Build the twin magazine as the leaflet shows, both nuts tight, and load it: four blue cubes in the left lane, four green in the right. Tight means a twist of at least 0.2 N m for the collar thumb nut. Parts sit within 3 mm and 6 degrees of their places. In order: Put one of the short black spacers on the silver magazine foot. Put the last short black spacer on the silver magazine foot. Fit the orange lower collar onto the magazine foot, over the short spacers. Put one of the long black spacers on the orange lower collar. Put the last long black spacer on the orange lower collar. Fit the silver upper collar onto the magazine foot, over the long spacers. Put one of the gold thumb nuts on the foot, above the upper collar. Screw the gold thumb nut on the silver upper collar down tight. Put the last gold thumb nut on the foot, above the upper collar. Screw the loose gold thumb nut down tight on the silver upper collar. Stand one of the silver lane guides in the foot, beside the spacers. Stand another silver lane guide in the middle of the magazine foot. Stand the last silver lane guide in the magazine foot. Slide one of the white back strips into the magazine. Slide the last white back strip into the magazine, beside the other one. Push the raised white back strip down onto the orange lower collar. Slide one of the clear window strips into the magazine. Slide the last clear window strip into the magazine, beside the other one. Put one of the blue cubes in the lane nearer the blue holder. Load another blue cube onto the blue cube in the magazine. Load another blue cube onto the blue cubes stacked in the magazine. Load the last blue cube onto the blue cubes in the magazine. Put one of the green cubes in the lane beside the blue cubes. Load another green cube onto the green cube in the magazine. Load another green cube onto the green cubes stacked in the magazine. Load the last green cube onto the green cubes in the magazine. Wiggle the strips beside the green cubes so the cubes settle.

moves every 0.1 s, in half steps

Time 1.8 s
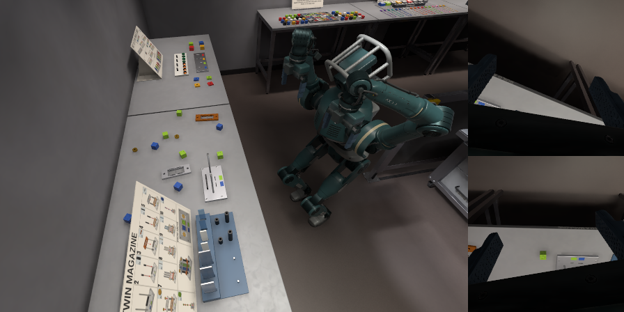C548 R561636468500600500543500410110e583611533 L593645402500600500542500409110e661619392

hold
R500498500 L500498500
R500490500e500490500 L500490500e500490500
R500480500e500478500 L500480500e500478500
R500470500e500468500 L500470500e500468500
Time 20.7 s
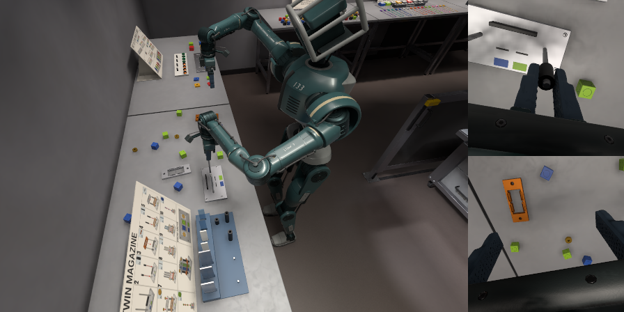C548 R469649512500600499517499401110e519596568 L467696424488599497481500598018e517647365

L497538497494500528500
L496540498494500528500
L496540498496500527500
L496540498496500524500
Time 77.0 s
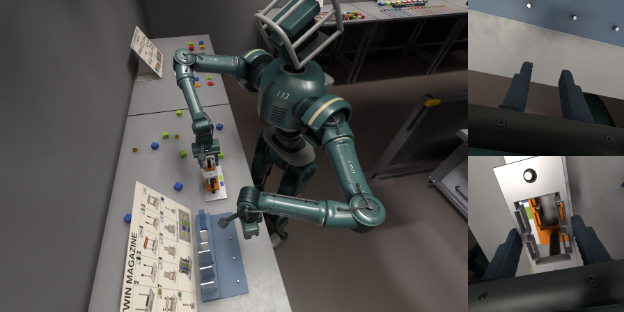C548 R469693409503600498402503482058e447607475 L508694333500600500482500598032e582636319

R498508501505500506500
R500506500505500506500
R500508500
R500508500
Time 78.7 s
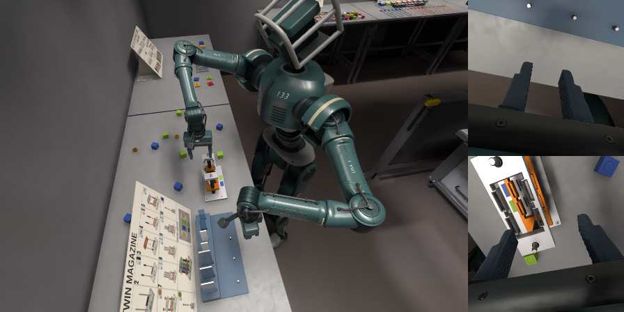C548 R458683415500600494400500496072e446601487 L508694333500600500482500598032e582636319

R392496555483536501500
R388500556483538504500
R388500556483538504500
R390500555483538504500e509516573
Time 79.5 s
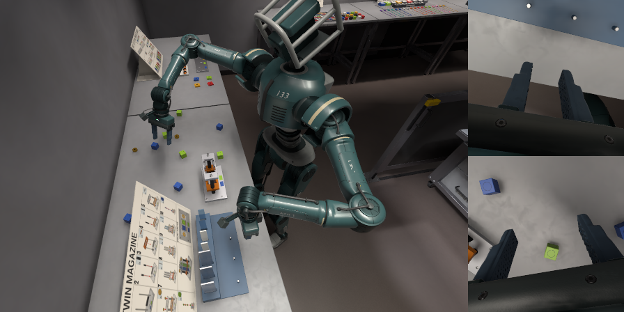C548 R410682440484595472414500550072e448609520 L508694333500600500482500598032e582635319

R387498557486538511500
R388498559487538513500e504508515
R389502558487538513500
R389512558487536513500
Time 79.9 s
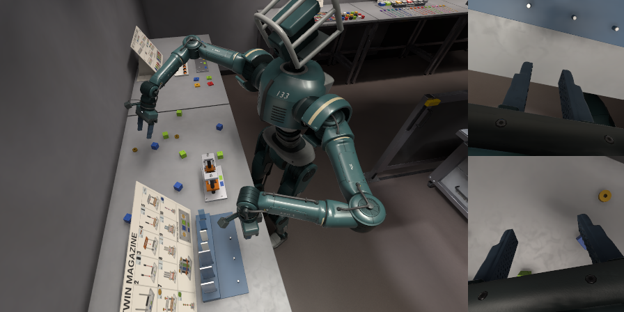C548 R386682452468590470431500573072e449612524 L508694333500600500482500598032e582635319

R397530554490534513500
R407548548491530515500
R424568540493526514500
R440584531495520509500
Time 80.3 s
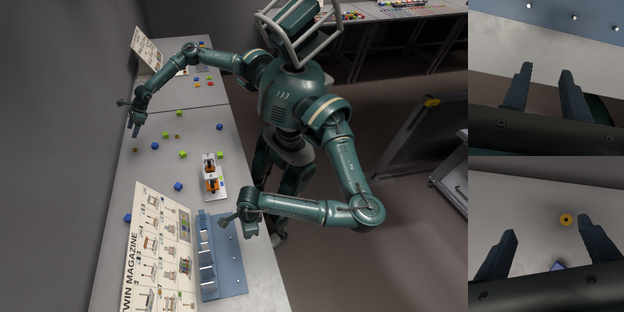C548 R366692463453584473450500587072e447620521 L508694333500600500482500598032e582635319

R460594520497514505500
R475596510498508504500
R488580502500504503500
R499558498
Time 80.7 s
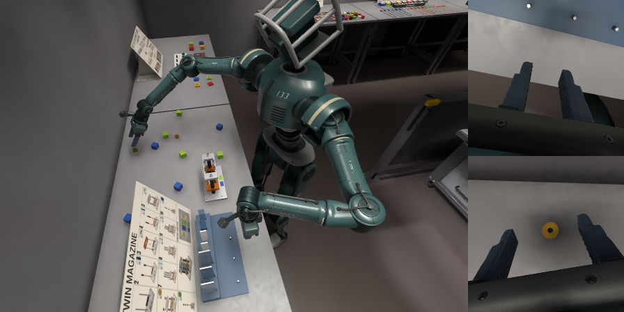C548 R359711467449582475457500590072e445631514 L508694333500600500482500598032e582635319

R502532499
hold
hold
hold
hold
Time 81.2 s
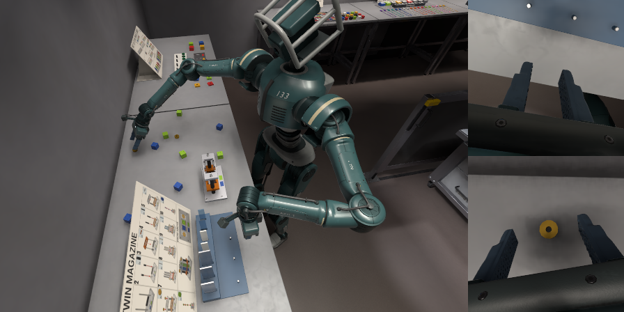C548 R359715467448582475457500590072e445634512 L508694333500600500482500598032e582635319

R497506497500488500476
R496514495500476500500
R495528497500468500500
R495540497498466501500
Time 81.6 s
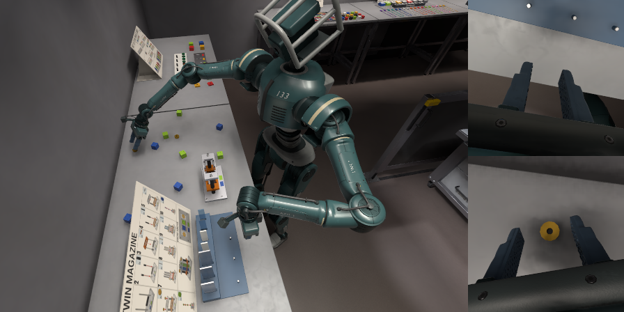C548 R359718466453582468444500583052e446640511 L508694333500600500482500598032e582635319

R499544498498478501500
R501540502500492500500
R501524502
R500508500
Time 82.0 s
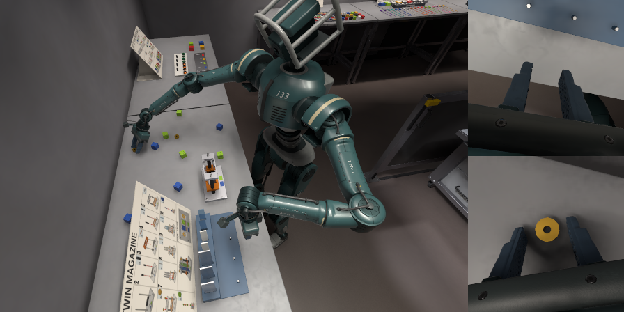C548 R359726466456582463436501577048e447648507 L508694333500600500482500598032e582635319

hold
hold
R500500500500500500469
hold
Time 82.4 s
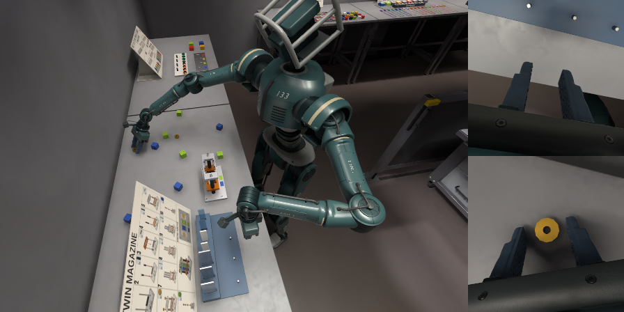C548 R358726466456582463436500577042e447648507 L508694333500600500482500598032e582635319

hold
hold
hold
hold
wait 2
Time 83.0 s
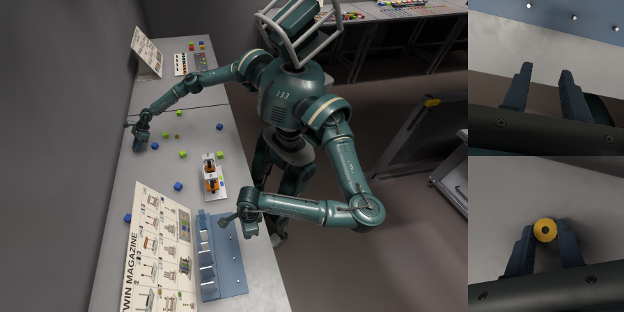C548 R358726466456582463436500577025e447648507 L508694333500600500482500598032e582635319

R502480499500498500500
R508458494500492500500
R537446479500472500500
R572446464500450500500
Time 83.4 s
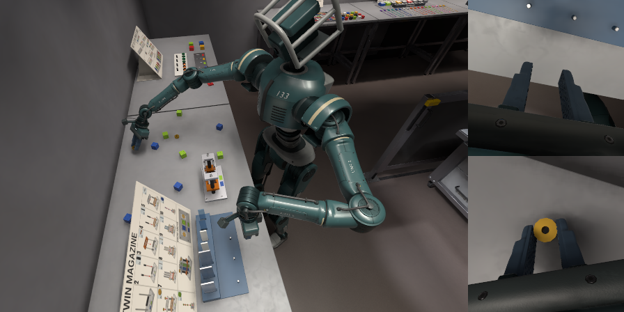C548 R362719464459582459429500570025e447643513 L508694333500600500482500598032e582635319

R594450454500434500500
R604458450499426498500e507478540
R607462448499422498500
R609464449500422497500
